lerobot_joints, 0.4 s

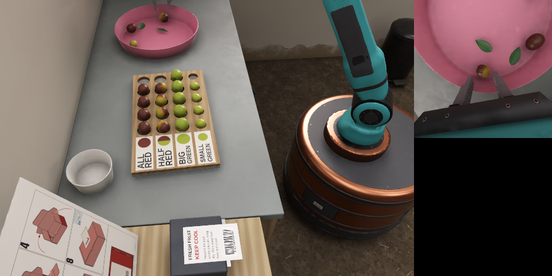R joints 21 27 72 0 80 55, 868 -313 72, 0 0 -100, 97 24 0, 44. Camera 703 902 721, -1 -64 -77, -100 1 0
{"j1.pos": 21.2, "j2.pos": 27.4, "j3.pos": 72.1, "j4.pos": 0.1, "j5.pos": 80.3, "j6.pos": 54.6, "grip.pos": 40}

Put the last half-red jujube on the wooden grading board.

{"j1.pos": 21.2, "j2.pos": 27.8, "j3.pos": 75.3, "j4.pos": 0.1, "j5.pos": 76.7, "j6.pos": 54.7, "grip.pos": 40}
